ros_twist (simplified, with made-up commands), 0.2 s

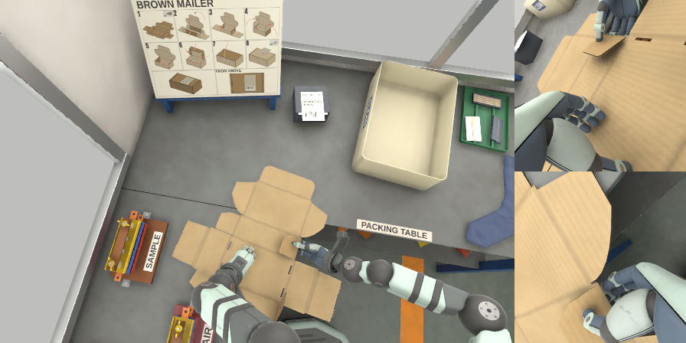R 556 63 829, 40 91 -11, 15 -18 -97, 14, tips 14 31 101, 18 55 104, 3 60 104, -10 62 102. L 499 226 839, -9 8 -99, -78 61 12, 56, tips 12 -5 105, 18 -73 105, 4 -74 105, -10 -74 102. Base. Camera 458 186 1827, 33 -2 -94, -8 -100 0

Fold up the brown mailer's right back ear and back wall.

right_twist: {linear: {x: 0.018, y: 0.047, z: -0.010}, angular: {x: 0.00, y: 0.00, z: 0.00}}
right_gripper: {position: 0.005}
right_thumb: {thumb_x: -0.003, thumb_y: -0.018, thumb_z: 0.011}
right_index: {index_x: 0.000, index_y: 0.000, index_z: 0.000}
right_middle: {middle_x: 0.000, middle_y: -0.009, middle_z: 0.001}
right_ring: {ring_x: 0.000, ring_y: -0.011, ring_z: 0.000}
left_twist: {linear: {x: 0.000, y: 0.002, z: -0.001}, angular: {x: 0.00, y: 0.00, z: 0.00}}
left_gripper: {position: 0.058}
left_thumb: {thumb_x: 0.000, thumb_y: 0.000, thumb_z: 0.000}
left_index: {index_x: 0.000, index_y: 0.000, index_z: 0.000}
left_middle: {middle_x: 0.000, middle_y: 0.000, middle_z: 0.000}
left_ring: {ring_x: 0.000, ring_y: 0.000, ring_z: 0.000}
cmd_vel: {linear: {x: 0.000, y: 0.000}, angular: {z: 0.00}}
